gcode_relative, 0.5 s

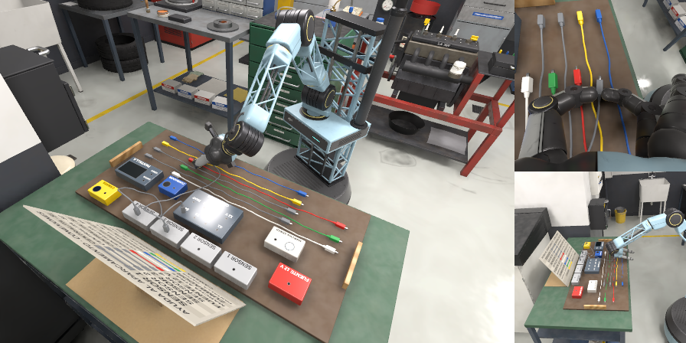R 768 146 23, 17 -70 -69, -97 -23 0, 5, tips 0 -16 157, 30 120 161, 0 12 159, -30 120 160. Base. Camera 1082 889 704, -44 -58 -68, -83 56 5

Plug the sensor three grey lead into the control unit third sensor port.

G91 G1 X0.0 Y0.0 Z0.0 A0.0 B0.0 C0.0 S0.0
M100 (thumb) 0.0 3.2 -1.0
M100 (index) 0.0 -12.0 7.8
M100 (middle) 0.0 -5.0 -2.5
M100 (ring) 0.0 -12.3 8.0
